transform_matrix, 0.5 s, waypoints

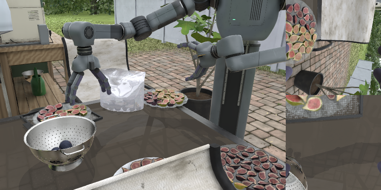R 596 -638 169, 0 0 -100, -84 54 0, 151, tips 22 -88 176, 22 88 176, -22 87 176, -22 -88 176. L 295 -258 267, -58 -69 -42, -27 -32 91, 145, tips 22 82 176, 22 -82 176, -22 -82 176, -22 82 176. Camera 1460 -146 547, -89 -26 -37, -28 96 0
right matrix: -0.541 -0.841 0.002 0.596 -0.841 0.541 0.005 -0.638 -0.005 0.001 -1.000 0.169; gripper: 0.151; thumb: 0.022 -0.088 0.176; index: 0.022 0.088 0.176; middle: -0.022 0.087 0.176; ring: -0.022 -0.088 0.176
left matrix: 0.766 -0.271 -0.584 0.295 -0.643 -0.323 -0.694 -0.258 -0.001 0.907 -0.422 0.267; gripper: 0.145; thumb: 0.022 0.082 0.176; index: 0.022 -0.082 0.176; middle: -0.022 -0.082 0.176; ring: -0.022 0.082 0.176

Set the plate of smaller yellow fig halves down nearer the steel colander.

right matrix: -0.491 -0.870 0.038 0.566 -0.871 0.492 -0.001 -0.634 -0.018 -0.033 -0.999 0.202; gripper: 0.126; thumb: 0.022 -0.072 0.176; index: 0.022 0.070 0.176; middle: -0.022 0.070 0.176; ring: -0.022 -0.070 0.176
left matrix: 0.766 -0.271 -0.583 0.295 -0.643 -0.323 -0.694 -0.258 -0.001 0.907 -0.422 0.267; index: 0.022 -0.081 0.176; middle: -0.022 -0.081 0.176
